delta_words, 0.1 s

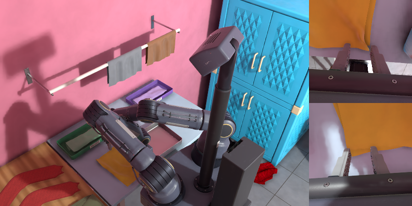R -208 1303 1161, -1 100 0, -72 0 -69, 35. L -41 1309 1027, 0 100 0, 70 0 72, 36. Base. Camera 1351, 1 65 76, 100 -2 0

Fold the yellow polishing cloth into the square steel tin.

R right 2 up 4 near 2 cw 1 L left 6 up 9 near 3 cw 2 B500500500
